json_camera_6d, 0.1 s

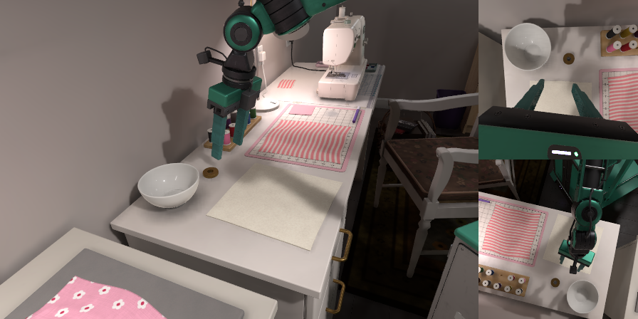R -28 -32 747, -14 77 62, 59 -43 68, 72. Camera 1241, -8 -86 -51
{"arm": {"position": [-0.028, -0.032, 0.747], "rotation": [-0.795, -0.460, 0.395, 0.590, -0.434, 0.681], "gripper": 0.072}}

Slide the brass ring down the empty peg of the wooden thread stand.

{"arm": {"position": [-0.055, -0.027, 0.797], "rotation": [-0.832, -0.454, 0.319, 0.524, -0.454, 0.721], "gripper": 0.072}}
